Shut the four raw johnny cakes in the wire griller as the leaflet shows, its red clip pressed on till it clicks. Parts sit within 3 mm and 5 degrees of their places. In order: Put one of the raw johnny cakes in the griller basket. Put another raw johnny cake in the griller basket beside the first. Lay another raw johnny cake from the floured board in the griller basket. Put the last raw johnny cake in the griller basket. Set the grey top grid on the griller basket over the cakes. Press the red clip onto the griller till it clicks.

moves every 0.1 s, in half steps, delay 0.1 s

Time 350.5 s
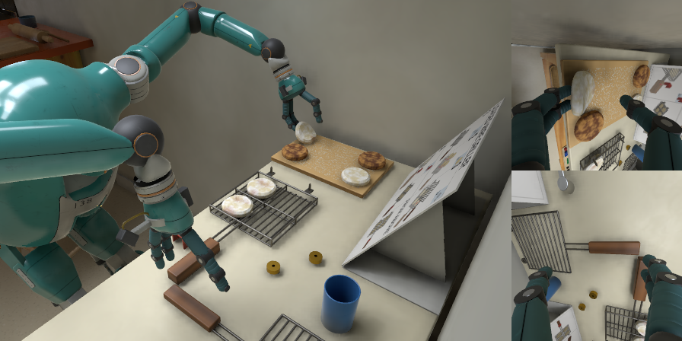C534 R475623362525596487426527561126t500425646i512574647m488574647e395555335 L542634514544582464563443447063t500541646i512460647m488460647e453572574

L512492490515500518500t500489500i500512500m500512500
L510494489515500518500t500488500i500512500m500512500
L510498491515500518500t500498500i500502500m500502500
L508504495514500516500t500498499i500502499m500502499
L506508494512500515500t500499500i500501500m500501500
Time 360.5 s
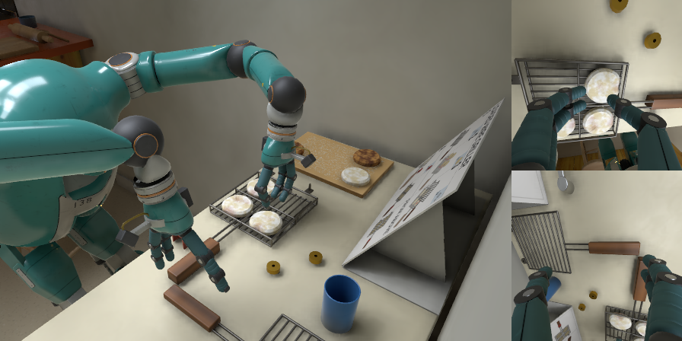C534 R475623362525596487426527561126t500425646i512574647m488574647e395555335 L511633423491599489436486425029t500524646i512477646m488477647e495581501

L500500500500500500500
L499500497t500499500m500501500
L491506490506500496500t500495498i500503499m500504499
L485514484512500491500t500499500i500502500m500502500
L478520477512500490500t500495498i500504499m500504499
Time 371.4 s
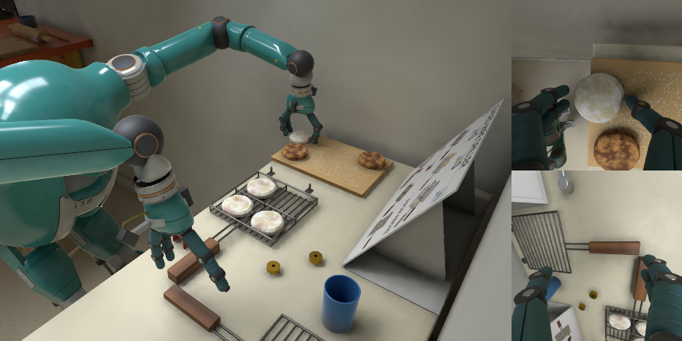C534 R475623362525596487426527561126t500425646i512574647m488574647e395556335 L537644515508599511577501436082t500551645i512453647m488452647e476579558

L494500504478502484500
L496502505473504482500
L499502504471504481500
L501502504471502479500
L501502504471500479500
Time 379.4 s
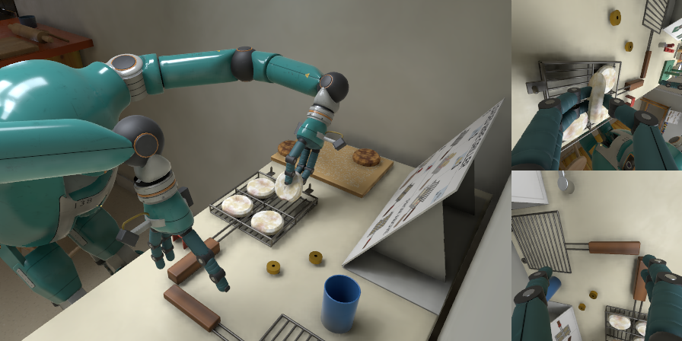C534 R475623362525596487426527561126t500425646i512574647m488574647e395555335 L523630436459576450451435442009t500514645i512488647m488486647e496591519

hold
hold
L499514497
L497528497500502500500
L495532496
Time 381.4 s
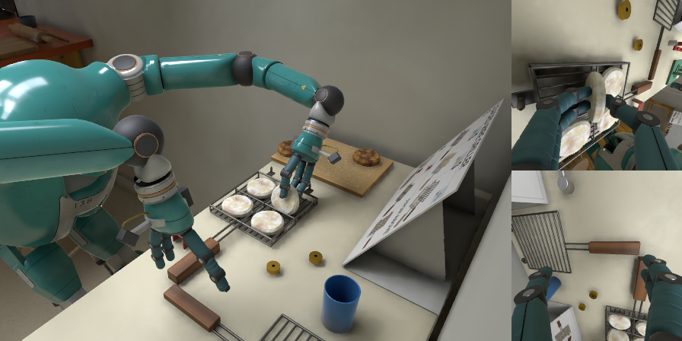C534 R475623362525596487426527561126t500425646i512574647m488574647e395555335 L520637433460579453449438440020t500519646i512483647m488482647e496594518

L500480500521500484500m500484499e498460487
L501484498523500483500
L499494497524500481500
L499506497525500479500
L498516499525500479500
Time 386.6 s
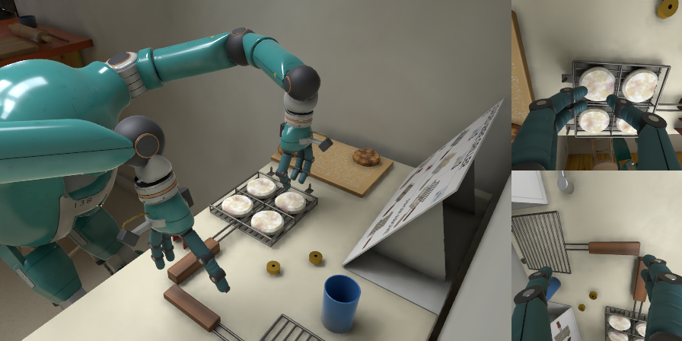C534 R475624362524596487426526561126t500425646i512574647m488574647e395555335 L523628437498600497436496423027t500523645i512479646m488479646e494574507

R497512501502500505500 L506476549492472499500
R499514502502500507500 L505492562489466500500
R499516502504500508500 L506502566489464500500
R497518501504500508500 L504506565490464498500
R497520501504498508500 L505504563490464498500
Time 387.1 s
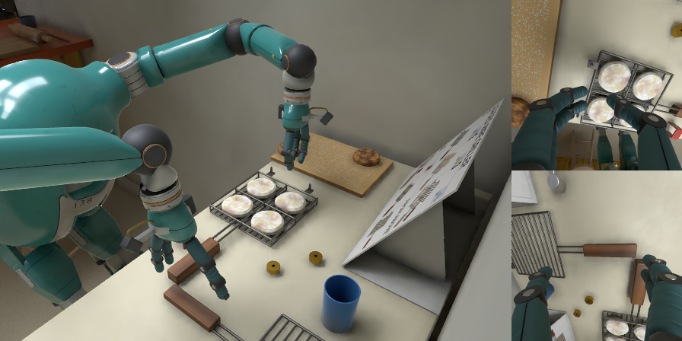C534 R474628362518598490424520562126t500425646i512574647m488574647e398557335 L525626453501599488462489408027t500523645i512479646m488479646e491573527

R497522501505500508500 L505504563489464500500
R497522501505500508500 L507506564489462500500
R497522501505500510500 L504506565490462498500
R496524501505500510500 L504506565490464498500
R497524501505500510500 L505506563489464500500
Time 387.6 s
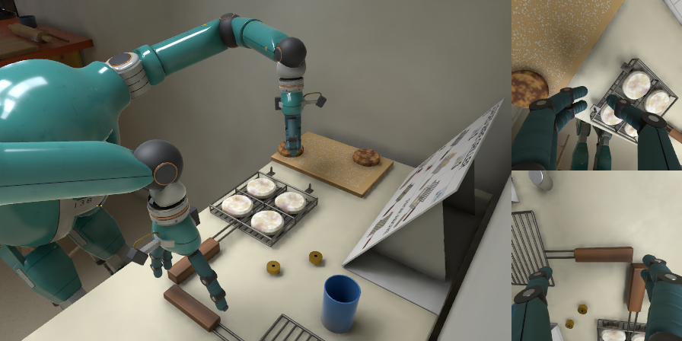C534 R473634363509599495423511562126t500425646i512574647m488574647e401560336 L526627470508597479495479402027t500523645i512479646m488479646e483574546

R497524501505500508500 L507506564489464500500
R497522501505500508500 L505504563490464498500
R497520501504500508500 L504506565490464498500
R497522501504500508500 L504504565490464498500
R499520502502500505500 L505506563489464500500
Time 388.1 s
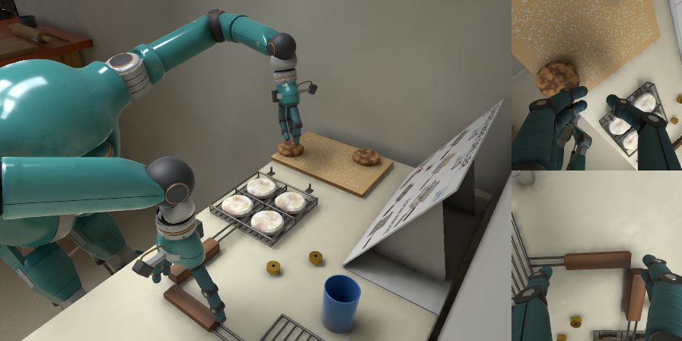C534 R472640363502600499422503563126t500425646i512574647m488574647e404563336 L528629485516595474524470408027t500523645i512479646m488479646e474574559

R500518500 L505506563489464500500
R500516500 L505506563490464498500
R498514499502500501500 L505504563490464498500
R498512499 L503506563490464498500
R500512500 L505506563489464500500e452502532
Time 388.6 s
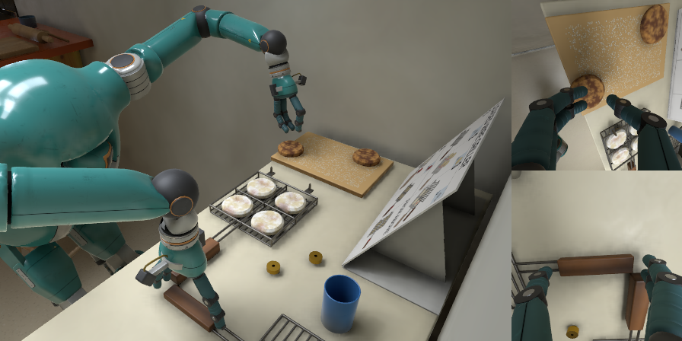C534 R472644363500600500422500563126t500425646i512574647m488574647e405565336 L529630504528592471556460427027t500523645i512479646m488479646e459574572

R500512500 L504512561489466500500e459506526
R500510500 L505534544492474499500
R500510500 L506558524496484499500
R500510500 L505564508498492499500
R500508500 L504552501
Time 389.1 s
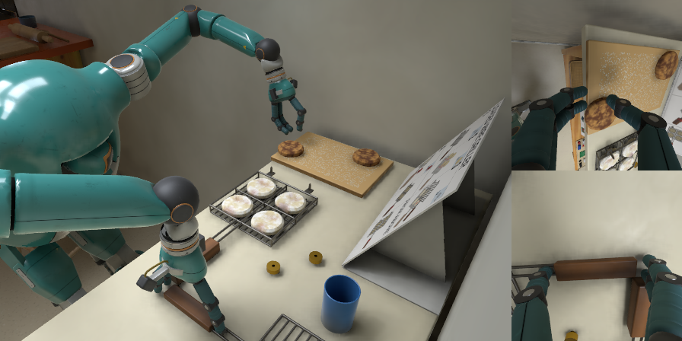C534 R472647363500600500422500563126t500425645i512574647m488574647e406567335 L531641514534590472569456443027t500523645i512479646m488479646e453575575

R500506500 L503530499
L501510498
hold
hold
Rt500505501i500496500m500496500 L506500494
Rt500513500i500488500m500488500 L512500490
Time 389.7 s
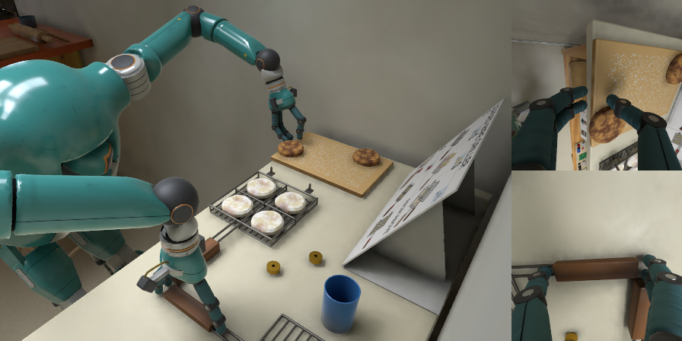C534 R472647363501600500422501563126t500424645i512574647m488574647e406567335 L531645514534590472569456443027t500523645i512479646m488479646e454575575

L516500486
Rt500513501i500489500m500489500 L516500485
Rt500516504i500494502m500494502 L516500485
R501504498501500503500t500530506i500478504m500478504 L518500485i500501500m500501500
Rt500552501i500461502m500461502 L518500485
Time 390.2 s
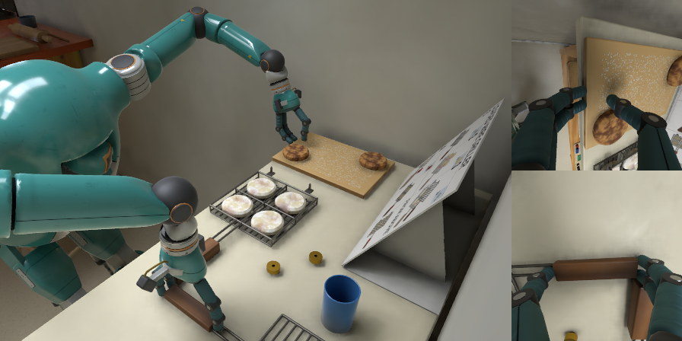C534 R472647363501600499422502563116t500431645i512565647m488565647e406567335 L535644510534590472569456443027t500523645i512478647m488478647e459575572

Rt500558497i500454500m500454500 L513500488i500502500m500502500
Rt500559494i500453498m500453498 L507502492
hold
Ri500453498m500453498 L503500499i500502500m500502500
Rm500452498
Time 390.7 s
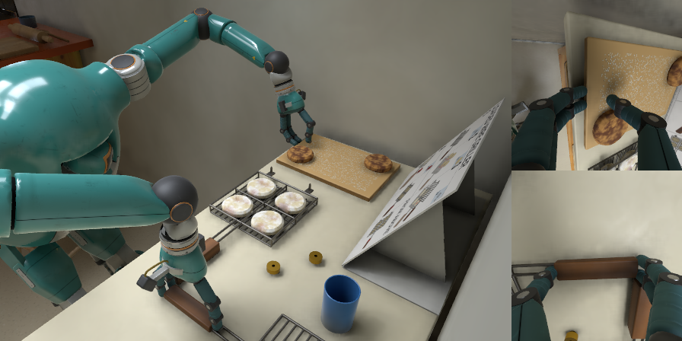C534 R472647363502600499422502562113t500434646i512564647m488564647e406566335 L537645508534590472569456442027t500523645i512479647m488479647e461576571

hold
hold
R498486499 L492484505t500508500i500492499m500492499
R496464501 L485464512501500503500t500517500i500481499m500481499
R483442513501496503500e483468505 L490438509502500507500t500524501i500474500m500474500
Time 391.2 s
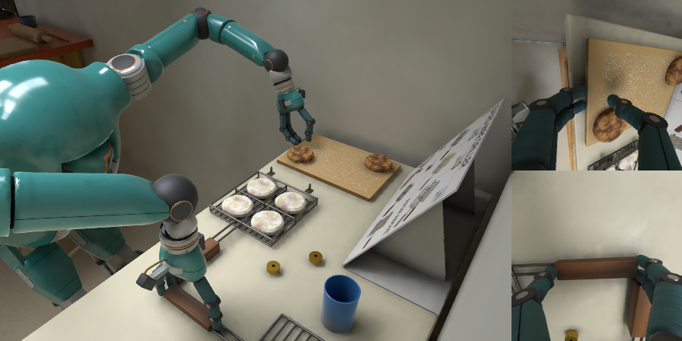C534 R472645363501600499422501562113t500434646i512564647m488564647e406566335 L536642509534590472569456443033t500526645i512476646m488476647e460576571

R468432529500492500500 L503420499504502512500t500527500i500472500m500472500
R450428546500488500500 L509412486505502517500t500528500i500472500m500472500
R436432553500484500500 L506416470506502519500t500523500i500477500m500477500
R433438557499478497500 L494442445505502517500t500514499
R437444556499474497500 L482470421504500512500
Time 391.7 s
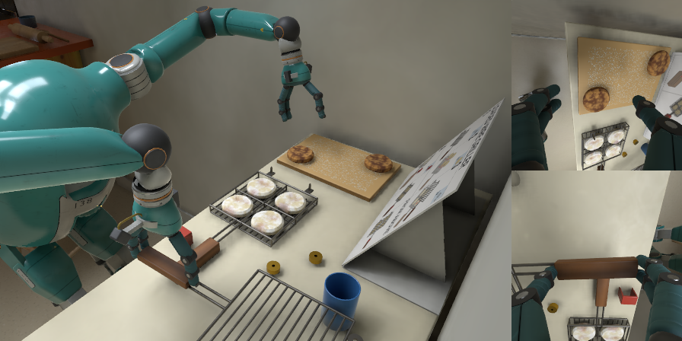C534 R459628373499600500416499554113t500434646i512564647m488564647e398558335 L536621505521594475573468440111t500565646i512436647m488436647e464574567

R452460544499468497500 L475488410503500510500e542488455
R468476531501464498500 L472496407503500510500t500501500
R480488520501462498500 L471500409503502510500
R486494516499462497500 L469504408503502510500
R488496517499462497500e496496501 L470500406502500507500
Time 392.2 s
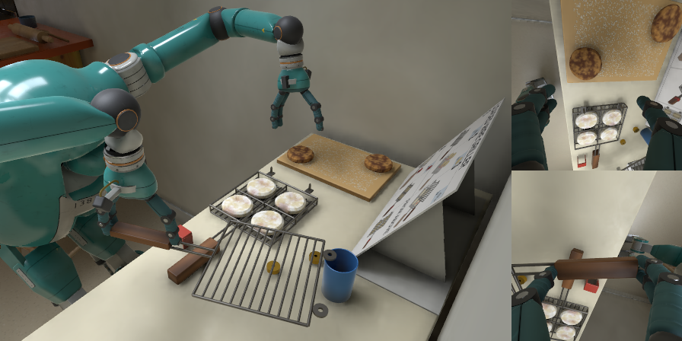C534 R449621383500600500402500521113t500434646i512564647m488564647e393554335 L528619479511597478575477438118t500568645i512433647m488432647e478571552

R486496516499462497500e496496501 L470500406502500507500
R488496515499462496500e496498501 L471500409501500509500
R491496514499464496500e496500499 L471500409501502509500e532488429
R497496514501464496500e502500501 L472500411503502510500
R506496513501462496500e509502503 L474498418502500507500
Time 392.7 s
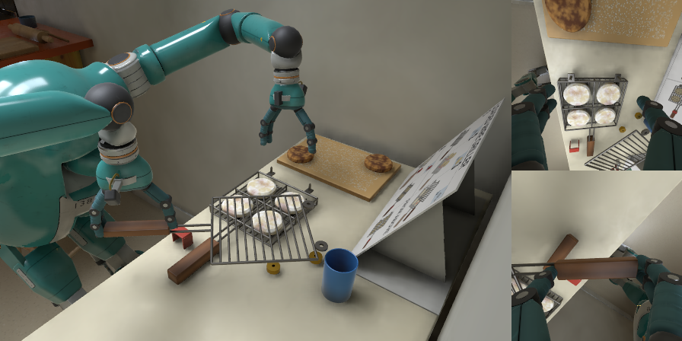C534 R446620387501600500401501489113t500434646i512564647m488564647e393554335 L521619456505598480576484438118t500568645i512433647m488432647e486570537

R519500511501462496500e517504506 L478500437500500506500
R530500511501462496500e524506509 L484500456501500504500
R539500510502464494500t500557494i500452497e529506513 L493500478
R543502509502464494500e533508514 L498500493
R548502509501464496500e537510515
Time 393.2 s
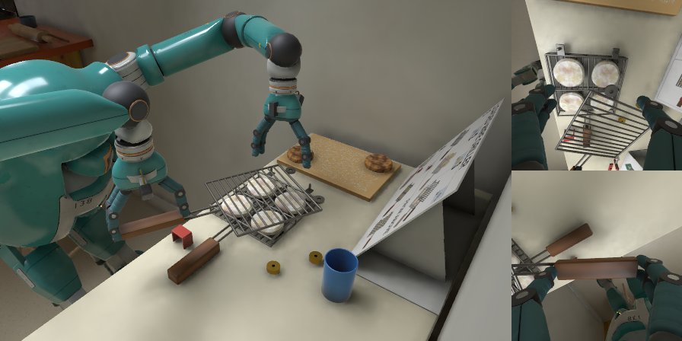C534 R454621390501600501410502455113t500433646i512563647m488563647e398555337 L517619444501598482577488438118t500568645i512433647m488432647e490569524

R550500509499462496500e538508518
R546502508501464496500e533508516
R544506507502466494500
R535524502501474496500
R527540497501482496500
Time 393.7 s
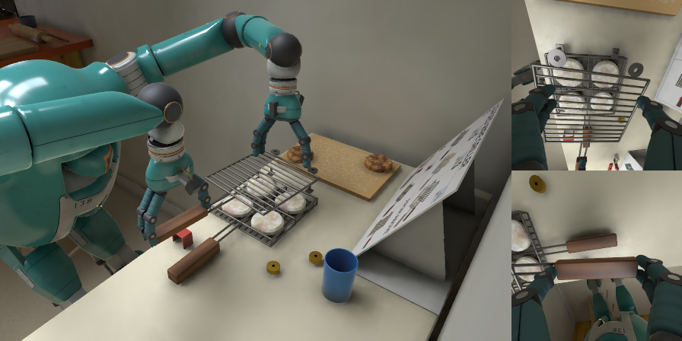C534 R466623392502600501430502428113t500433646i512563647m488563647e408558342 L517619444501598482577488438118t500568645i512433647m488432647e490569524

R517546493501490496500
R511536493503494497500
R504520495
hold
hold
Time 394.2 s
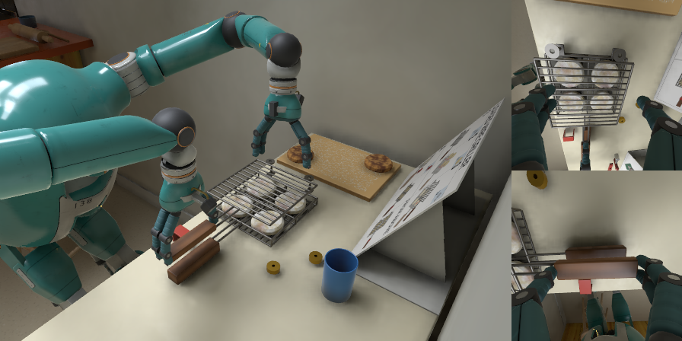C534 R469632391502600502436502423113t500433646i512563647m488563647e412563341 L517619444501598482577488438118t500568645i512433647m488432647e490569524

hold
hold
R504506499503500499500
R509514499504498499500
R506518500
R502516501
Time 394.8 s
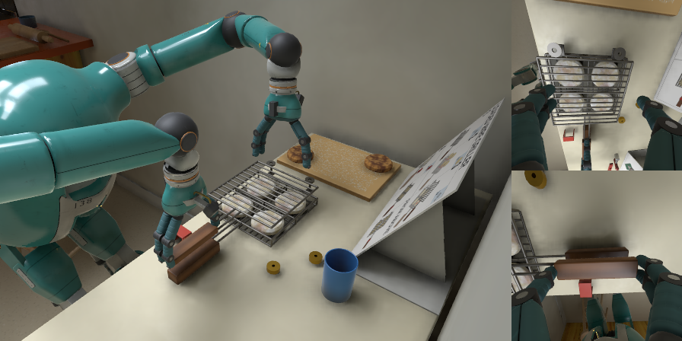C534 R471635391502600503436503423113t500433646i512563647m488563647e413565341 L517619444501598482577488438118t500568645i512433647m488432647e490569524

R498516499
R498516499
R500518500
R500518500e505502504
R500510500e503500503
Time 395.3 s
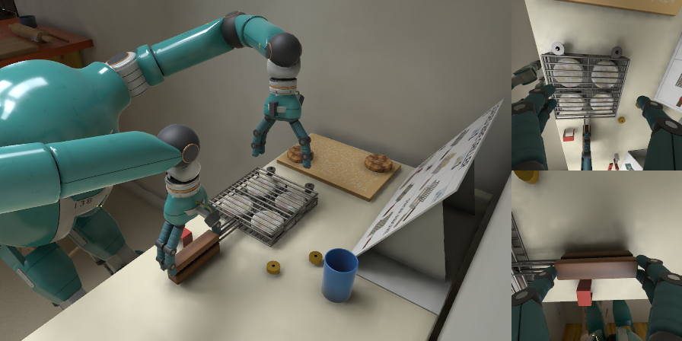C534 R471639390502600503436503423113t500433646i512563647m488563647e414567341 L517619444501598482577488438118t500568645i512433647m488432647e490569524

hold
R500498500
hold
R499500502500500500500t500544500i500463501m500463501
Rt500515503i500487502m500487502
Rt500499500i500501500m500501500
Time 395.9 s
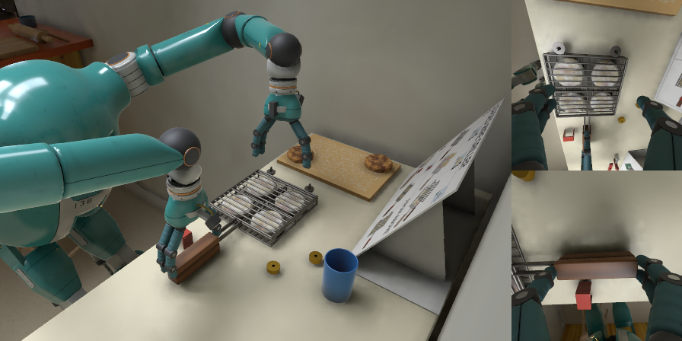C534 R471641391501600502436502423113t500433646i512563647m488564647e415567342 L517619444501598482577488438118t500568645i512433647m488432647e490569524

Rt500498500i500502500m500502500
Rt500498500i500503500m500503500
Rt500497500i500504501m500504501
Rt500495500i500506500m500506500
Rt500498500i500503500m500503500
R499498497m500500499
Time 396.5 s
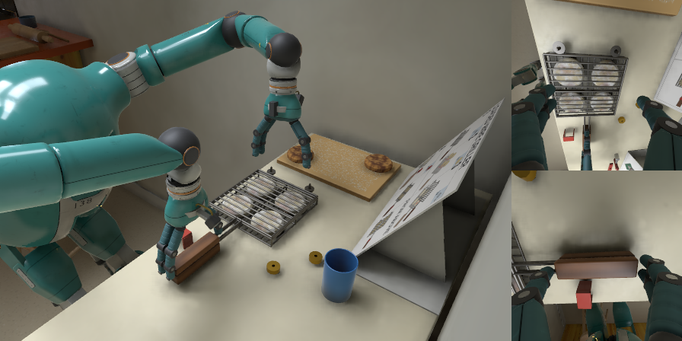C534 R471640391502600502436503423126t500426645i512571647m488571647e414567341 L517619444501598482577488438118t500568645i512433647m488432647e490569524

R501486498t500502500
R500472500
R500458500m500501500
R500452500m500501500
R500458500
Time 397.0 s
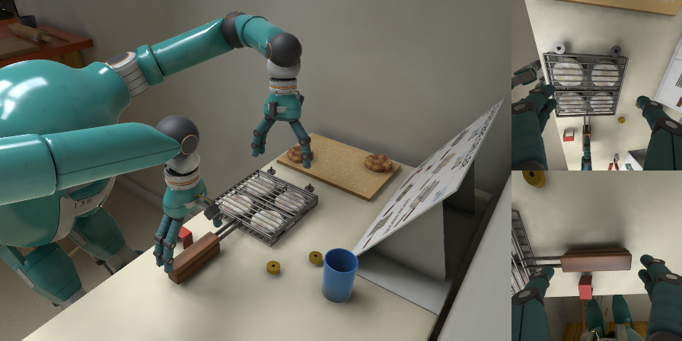C534 R471633391502600502436503423125t500428645i512570647m488570647e413564341 L517619444501598482577488438118t500568645i512433647m488432647e490569524

R500468500
R500482500
hold
hold
hold
R499502504501492498500t500509500i500493499m500492500
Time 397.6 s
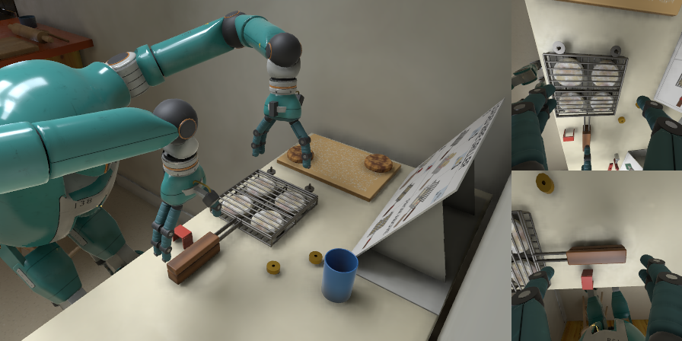C534 R470628390501600502436503423125t500428645i512570647m488571647e412562342 L517619444501598482577488438118t500568645i512433647m488432647e490569524

R495502507499482496500t500512500i500489499m500488500
R495500509500474494500t500511500i500490499m500489500
R492500510501468492500t500508500i500489500m500489500e491498495
R491502512500464489500t500506500i500488500m500489500e489496494
R491500514500464489500t500505500i500488500m500489500
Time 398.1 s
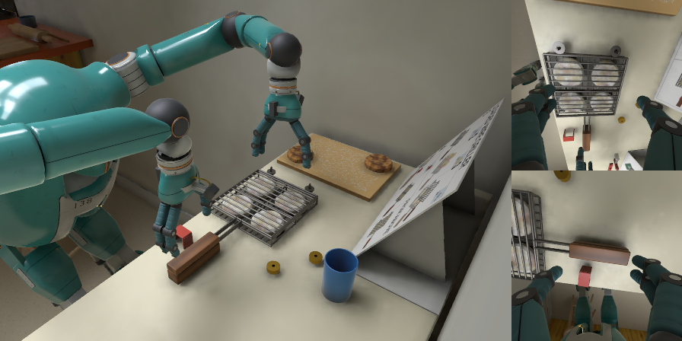C534 R469628393507600503458506410094t500443646i512554647m488554647e410562340 L517619444501598481577488438118t500568645i512433647m488432647e490568524

R491500514501464492500t500505500i500488500m500489500
R491502512501464492500t500507500i500488500m500489500
R491502512500464489500t500508500i500488500m500489500
R491500512500464489500t500509500i500495500m500495500
R491500514501464492500t500509500i500495500m500495500
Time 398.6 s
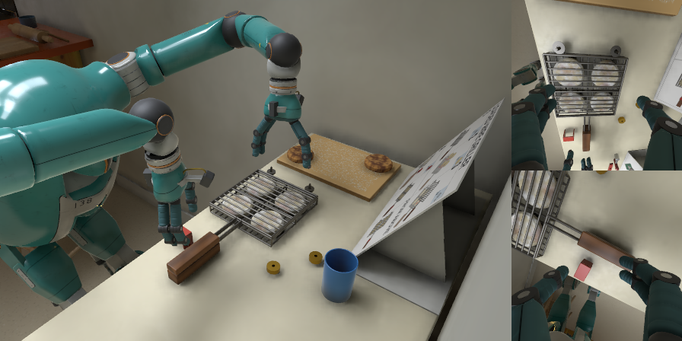C534 R467628397515599507491508401069t500453646i512538647m488539647e408563338 L517619444501598482577488438118t500568645i512433647m488432647e490568524

R491502514501464492500t500509500m500496500
R491502512500464489500t500509500
R491502512500464489500t500510498i500489498m500489498e488504491
R491500512501464492500t500502500i500499500m500499500e489500494
R493500512501464492500t500501500m500501500
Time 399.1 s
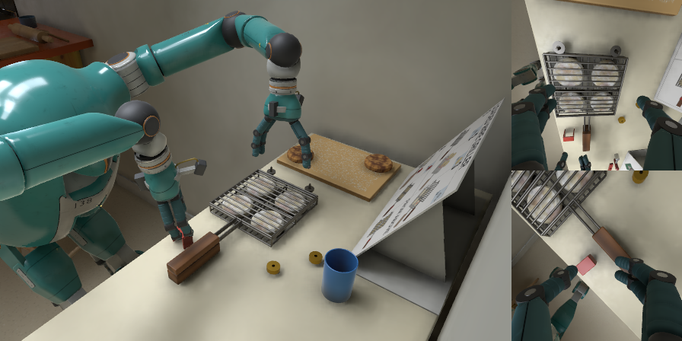C534 R465629400520597512522507403050t500465645i512531646m488532646e406565336 L517619444501598482577488438118t500568645i512433647m488432647e490569524

R491500512501464492500
R491502512502464490500
R491502512500464489500
R491502512499464491500
R493500512501464492500
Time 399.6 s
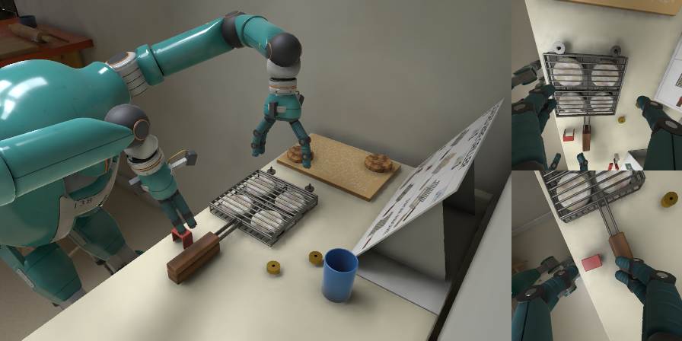C534 R463629403523595519554504416053t500464645i512534647m488535647e403567334 L517619444501598482577488438118t500568645i512433647m488432647e490569524

R493500512501466492500
R495502509501474492500
R496500505500482494500
R497500503501490498500
R499500502500496500500
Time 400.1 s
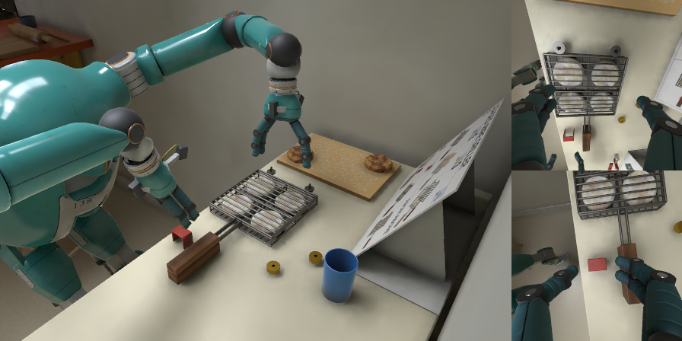C534 R461629406524594525573500432053t500464645i512534647m488535647e402570332 L517619444501598482577488438118t500568645i512433647m488432647e490569524

hold
hold
R500522500e502502501
R502546501500498500500e508512501
R502556501
R502554501500498500500
